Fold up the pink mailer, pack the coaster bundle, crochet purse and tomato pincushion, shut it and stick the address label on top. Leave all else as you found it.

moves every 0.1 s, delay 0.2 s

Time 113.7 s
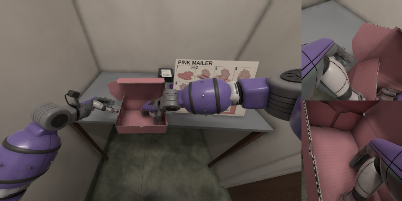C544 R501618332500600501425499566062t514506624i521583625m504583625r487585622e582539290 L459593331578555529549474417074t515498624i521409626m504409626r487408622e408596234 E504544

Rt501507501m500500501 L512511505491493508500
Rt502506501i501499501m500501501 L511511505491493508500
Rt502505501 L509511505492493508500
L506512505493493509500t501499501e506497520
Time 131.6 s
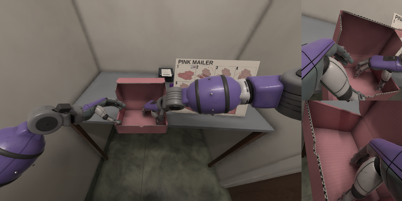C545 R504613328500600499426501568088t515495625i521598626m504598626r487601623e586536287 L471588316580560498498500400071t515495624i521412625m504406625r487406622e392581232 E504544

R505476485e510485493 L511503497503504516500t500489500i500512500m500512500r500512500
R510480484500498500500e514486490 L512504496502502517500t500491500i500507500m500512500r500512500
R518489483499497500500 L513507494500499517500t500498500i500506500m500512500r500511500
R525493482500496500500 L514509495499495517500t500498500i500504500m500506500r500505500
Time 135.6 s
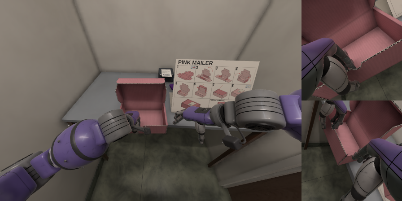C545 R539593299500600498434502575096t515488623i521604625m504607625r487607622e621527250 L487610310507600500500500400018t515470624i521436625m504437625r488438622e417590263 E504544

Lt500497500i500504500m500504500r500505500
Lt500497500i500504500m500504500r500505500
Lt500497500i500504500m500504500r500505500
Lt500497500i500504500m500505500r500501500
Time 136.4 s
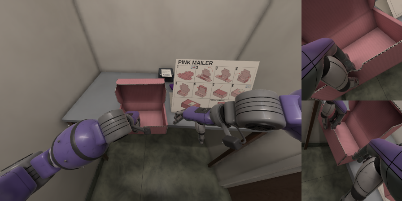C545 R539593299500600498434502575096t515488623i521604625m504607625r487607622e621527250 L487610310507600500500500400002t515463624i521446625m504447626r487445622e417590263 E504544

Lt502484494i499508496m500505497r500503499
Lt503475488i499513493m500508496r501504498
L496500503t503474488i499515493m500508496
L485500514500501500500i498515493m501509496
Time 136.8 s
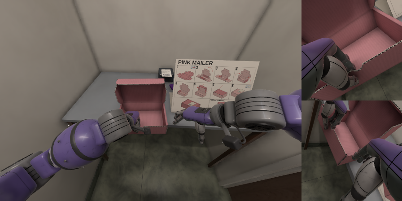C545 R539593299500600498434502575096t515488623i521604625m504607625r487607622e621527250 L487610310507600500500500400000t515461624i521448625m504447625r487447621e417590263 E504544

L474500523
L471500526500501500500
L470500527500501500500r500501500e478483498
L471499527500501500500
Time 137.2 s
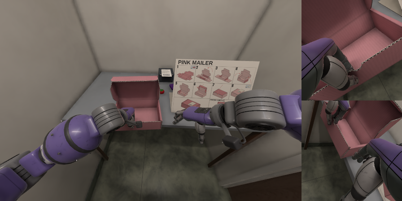C545 R539593299500600498434502575096t515488623i521604625m504607625r487607622e621527250 L480610317507600500498500400000t515460624i517448624m504449625r488448620e412588262 E504544

L470499527500501500500
L470500527
L471500527501501500500i503515493r500502499
L471500527
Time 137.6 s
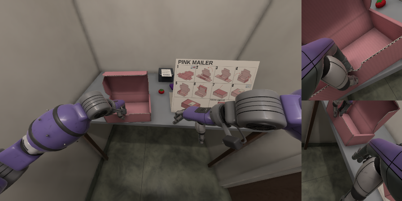C545 R539593299500600498434501575096t515488623i521604625m504607625r487607622e621527250 L467609329507600499496500400000t515461624i517448624m504449625r488448621e404580261 E504544

L470500527500501500500
L470500527
L470499527501501500500
L471500526501501500500
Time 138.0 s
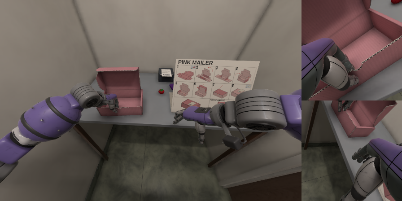C545 R539593299500600498434502575096t515488623i521604625m504607625r487607622e621527250 L454609341507600499495500400000t516461624i519448625m505449625r488449620e400576261 E504544

L471500526500501500500t501475488i501515494r500501500
L471500527500501500500
L471500527
L471500526501501500500t501474488i493510495r500502499
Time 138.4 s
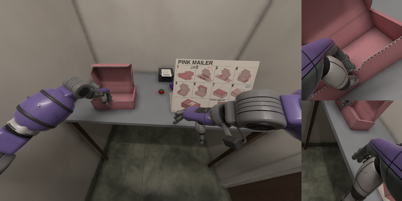C545 R539593299500600498434502575096t515488623i521604625m504607625r487607622e621527250 L441609353507600499493500400000t516461624i524449625m505449625r488449621e399573263 E504544

L471500527i493507496
L471500527500501500500t502473487i494509495r501504498
L471500527t503474488i498513494
L471500526501501501500i498515494
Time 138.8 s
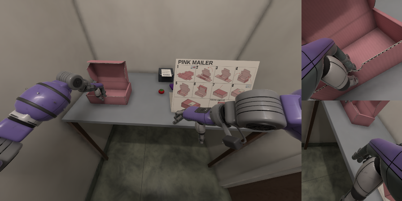C545 R539593299501600498434502575096t515488623i521604625m504607625r487607622e621527250 L428609365508600499491500400000t514461624i522448625m505448625r487448621e402570269 E504544

L472500525501501501500
L478500520r500502499
L485500513
L492500506500500501500i501515493
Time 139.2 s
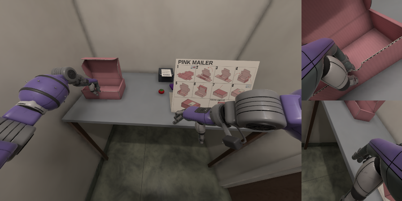C545 R539593299501600498434502575096t515488623i521604625m504607625r487607622e621527250 L416609376508600499489500401000t515460623i519448625m505449625r488449620e408566278 E504544

L498500502
hold
Li495513494r500501500
hold
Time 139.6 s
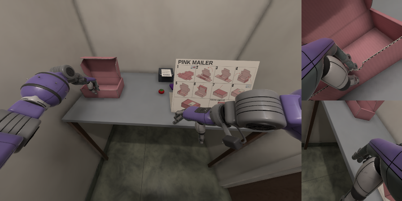C545 R539593299501600498434502575096t515488623i521604625m504607625r487607622e621527250 L413609378507600499489500401000t517461624i526449625m505449625r488449620e411563281 E504544

hold
hold
Li496514493r501503499
hold
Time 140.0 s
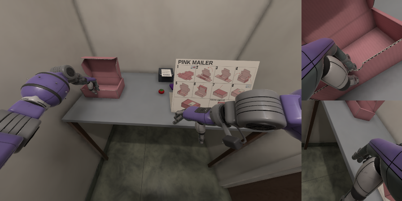C545 R539593299500600498434502575096t515488623i521604625m504607625r487607622e621527250 L413609378507600499489500401000t516461624i523448625m505449625r488448621e411564281 E504544

hold
hold
hold
hold
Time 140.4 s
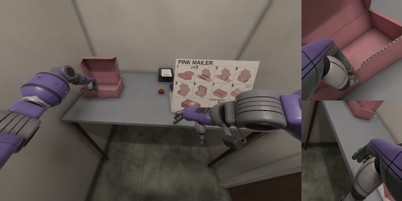C545 R539593299500600498434502575096t515488623i521604625m504607625r487607622e621527250 L413609378507600499489500401000t515461623i517448625m505449625r488449621e410564281 E504544

hold
Li503515493r500502499
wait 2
Le506506501
Le510510502
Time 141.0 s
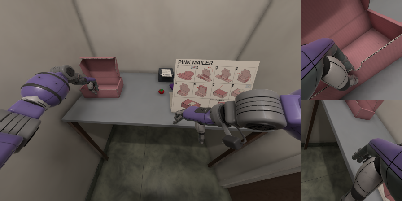C545 R539593299500600498434502575096t515488623i521604625m504607625r487607622e621527250 L413609378507600499489500401000t515461624i519448625m505449625r488450620e410564281 E504544

L501500500e511511502
Le511509503
Le512508503
hold
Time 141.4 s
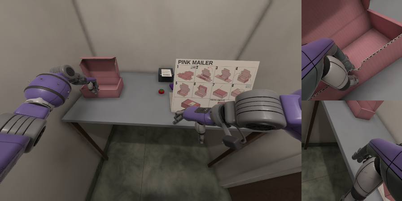C545 R539593299500600498434502575096t515488623i521604625m504607625r487607622e621527250 L413609378507600499489500401000t516461624i520448625m505449625r488450620e414567282 E504544

Lt501475489i500514494
hold
hold
L500500500
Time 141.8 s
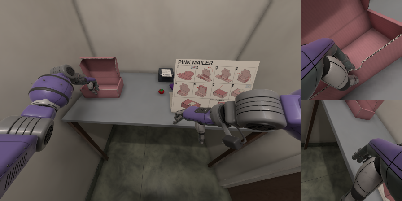C545 R539593299500600498434502575096t515488623i521604625m504607625r487607622e621527250 L413609378507600499489500401000t516460624i521448625m505449625r488450620e417569283 E504544

Lt500483493i499509496m500505497r500501499
L500500500t500496498i500502499m500501499r500501500
L500498500t500501500i500499500m500499500r500499500
L500497500t500501500i500499500m500499500r500498500
L500494500t500501500i500498500m500498500r500497500
L500488500t500502500i500498500m500497500r500497500
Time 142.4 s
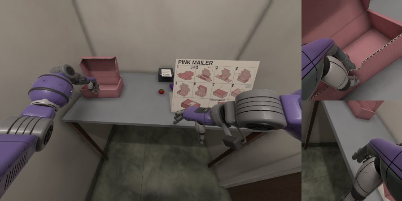C545 R539593299500600498434502575096t515488623i521604625m504607625r487607622e621527250 L413609378507600499489500401000t516462624i522446625m505448625r488449620e417569283 E504544

L500479497t499507500i500492500m500491500r500491501
L499469490t499512500i500487500m500486500r500487501
L498465480t499516500i500484500m500486500r500483501
L498472466500501499500t499518500i499483500m500484500r500482500
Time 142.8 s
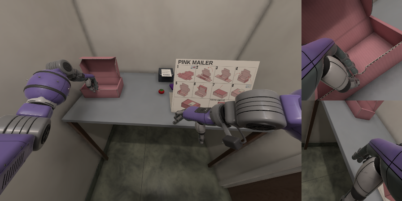C545 R539593299500600498434502575096t515488623i521604625m504607625r487607622e621527250 L413602377507600499489500401010t516467624i522441625m505441625r488443621e415568282 E504544

L498482455500504500500t500519500i499482500m500482500r499480500
L497491450500509500500t500519500i500482500m500481500r500485501
L497498449500512500500t500519500i500482500m500481500r500482500
L497501449500513501500t500516500i500483500m500481500r500482500
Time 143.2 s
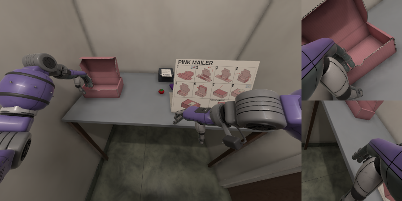C545 R539593299500600498434502575096t515488623i521604625m504607625r487607622e621527250 L412591362506600500485501401053t515488624i521419626m504420625r488419622e406572272 E504544

L497501448500514501500t500515499i500487500m500482500r500483499e480508457
L496500447501514500500i500492499e484507457
L496501447500514500500t500505499i500495499r500493500
L497501447500514501500
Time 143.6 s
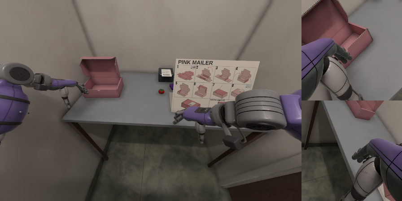C545 R539593299500600498434501575096t515488623i521604625m504607625r487607622e621527250 L411591339504600501466503406096t515509624i521398625m504397626r488398622e396576254 E504544

L497501448500514501500
L497500448500514500500e501511463
L497500452500513500500e505512468
L497501461500510501500
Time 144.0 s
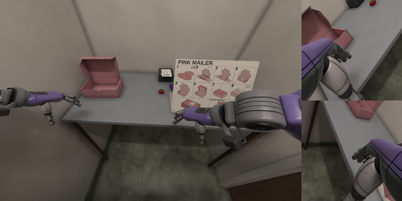C545 R539593299500600498434502575096t515488623i521604625m504607625r487607622e621527250 L409591317503600503448504415096t515512623i521394624m504394625r488393622e391579235 E504544

L498501473499507501500
L499501487499504500500
hold
hold
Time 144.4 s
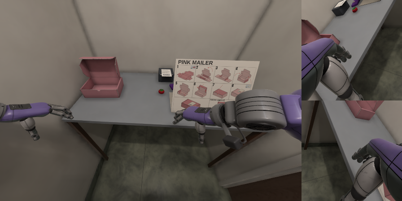C545 R539593299500600498434501575096t515488623i521604625m504607625r487607622e621527250 L408591302502600503437504423096t515512623i521394624m504394625r488393622e393583223 E504544

L500500499
L500500499
hold
hold
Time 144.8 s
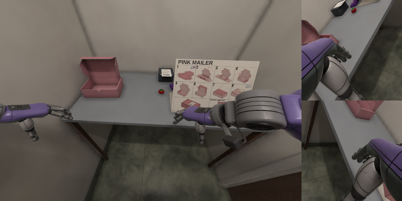C545 R539593299500600498434502575096t515488623i521604625m504607625r487607622e621527250 L408591301502600503436503423096t515512623i521394624m504394625r488393622e393583222 E504544

Re500508500
Re502516498 Le500500500
Re504523495
Re502523496
Re502521496
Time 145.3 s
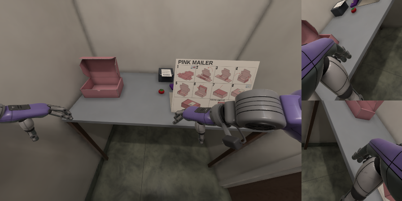C545 R539593299501600498434502575096t515488623i521604625m504607625r487607622e622530250 L408591301502600503436503423096t515512623i521394624m504394625r488393622e394583222 E504544

Re500520497
Re501520496
Re499520497
Re497522498
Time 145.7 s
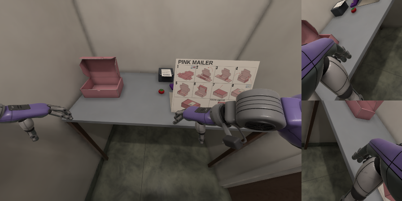C545 R539593299500600498434502575096t515488623i521604625m504607625r487607622e622539248 L408591301502600503436503423096t515512623i521394624m504394625r488393622e393583222 E504544

Re497521498
Re497521497
Re496522497
Re494524497
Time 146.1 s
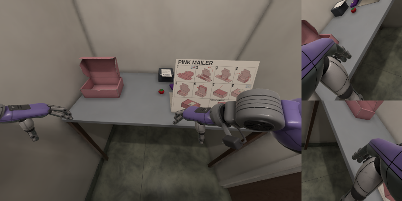C545 R539593299501600498434502575096t515488623i521604625m504607625r487607622e622548247 L408591301502600503436503423096t515512623i521394624m504394625r488393622e393583222 E504544

Re493526497
Re491528497
Re489530497
Re486531498
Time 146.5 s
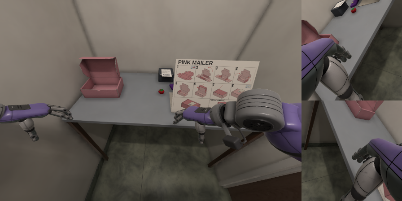C545 R539593299500600498434502575096t515488623i521604625m504607625r487607622e619559245 L408591301502600503436503423096t515512623i521394624m504394625r488393622e393583222 E504544

Re482534498
Re479535498
Re479531498
hold
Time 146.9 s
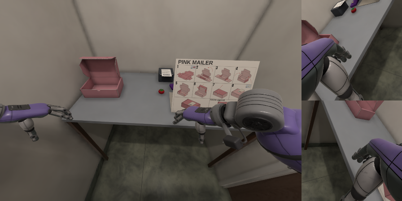C545 R539593299500600498434501575096t515488623i521604625m504607625r487607622e614572244 L408591301502600503436503423096t515512623i521394624m504394625r488393622e393583222 E504544

hold
hold
hold
hold
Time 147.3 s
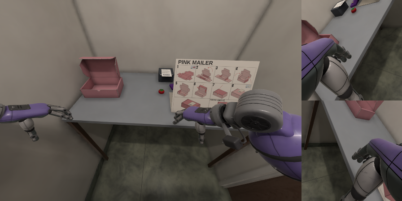C545 R539593299500600498434502575096t515488623i521604625m504607625r487607622e608580243 L408591301502600503436503423096t515512623i521394624m504394625r488393622e393583222 E504544

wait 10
B502501497
B507502489
B515503479
B522503468
B529504458
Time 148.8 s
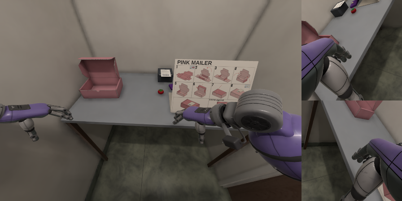C544 R539593299501600499434501575096t515488623i521604625m504607625r487607622e608580244 L408591302502600503436504423096t515512623i521394624m504394625r488393622e393583223 E504544

B535505449
B540506442
B545506435
B548506429
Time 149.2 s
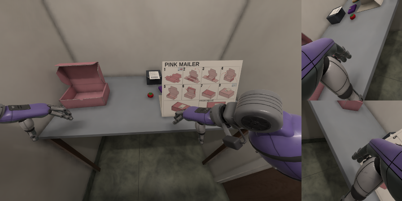C544 R539593299500600499434501575096t515488623i521604625m504607625r487607622e608580244 L408591302502600503436503423096t515512623i521394624m504394625r488393622e393583223 E504544

B551506425
B553507422
B553507423
R500500500 B554506421
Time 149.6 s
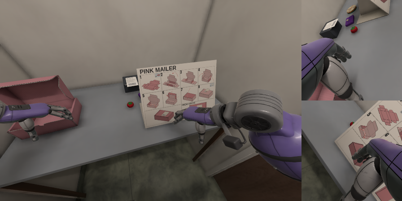C544 R539593299500600499434501575096t515488623i521604625m504607625r487607622e608580244 L408591302502600503436503423096t515512623i521394624m504394625r488393622e394583223 E504544

B552506424
B549506428
B545506434
B541506439
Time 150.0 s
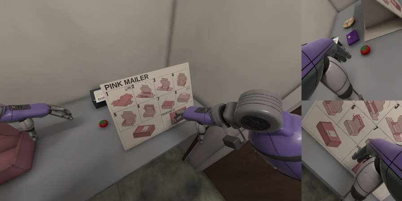C545 R539593299500600498434502575096t515488623i521604625m504607625r487607622e608580243 L408591301502600502436503423096t515512623i521394624m504394625r488393622e394583222 E504544

B537505445
B531504455
B524504464
B517503474
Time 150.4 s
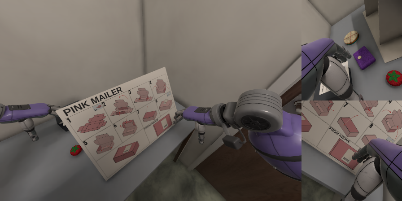C545 R539593299500600498434502575096t515488623i521604625m504607625r487607622e609580243 L408591301502600502436503423096t515512623i521394624m504394625r488393622e394583222 E504544

B510502485
hold
hold
hold
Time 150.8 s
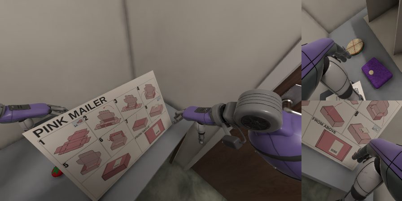C545 R539593299500600498434502575096t515488623i521604625m504607625r487607622e608580243 L408591301502600502436503423096t515512623i521394624m504394625r488393622e394583222 E504544

hold
hold
hold
E502500
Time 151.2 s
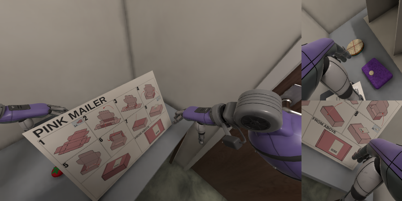C545 R539593299501600498434502575096t515488623i521604625m504607625r487607622e608580244 L408591301502600503436503423096t515512623i521394624m504394625r488393622e393583223 E504544

E516497
E543491
E576485
E608479
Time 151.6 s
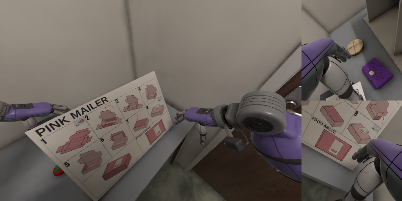C544 R541593297500600498437502577096t515488623i521604625m504607625r487607622e609580240 L410591305502600503434503425096t515512623i521394624m504394625r488393622e393583226 E505544

E631474
E642472
E639472
E624475
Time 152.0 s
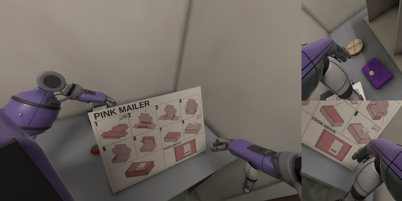C539 R569595272500600498478502598096t515488623i521604625m504607625r487607622e603582191 L455593337503600501407503462096t515512623i521394624m504394625r488393622e404585275 E532538

E598480
E563487
hold
hold
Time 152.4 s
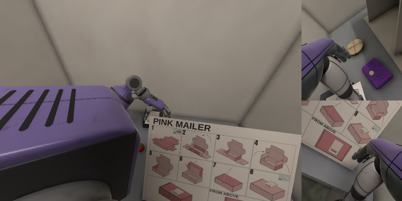C533 R583598233499600499529502596096t515488623i521604625m504607625r487607622e573585146 L516596346503600499401503513096t515512623i521394624m504394625r488393622e441588317 E562532

hold
hold
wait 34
L504500499
L522502494500501500500
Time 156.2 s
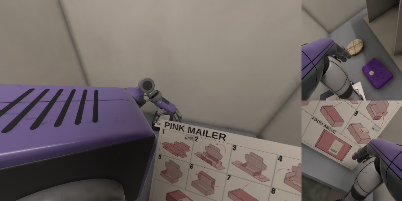C532 R583598228499600499536502593096t515488623i521604625m504607625r487607622e567585141 L524596345503600499402503520096t515512623i521394624m504394625r488393622e448588321 E566531

L541504488500503500500
L551505486500503500500
L552506486500502499500e534496515
L551508486500502499500e538501510
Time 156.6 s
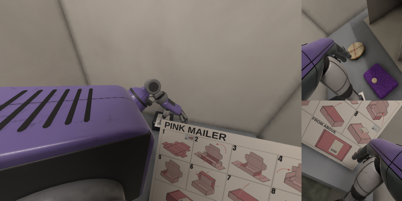C532 R583598228499600499536502593096t515488623i521604625m504607625r487607622e567585141 L533597342503600499403503522096t515512623i521394624m504394625r488393622e452587324 E566531

L550511486e539505504
L550516487501499499500e540509498
L547520488501497499500
L538518490500497499500
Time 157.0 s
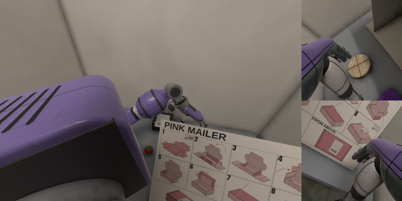C532 R583598228499600499536502593096t515488623i521604625m504607625r487607622e567585141 L555601336502600499403503525096t515512623i521394624m504394625r488393622e468586330 E566531

L527513493500498499500
L515508496
L505503499
hold
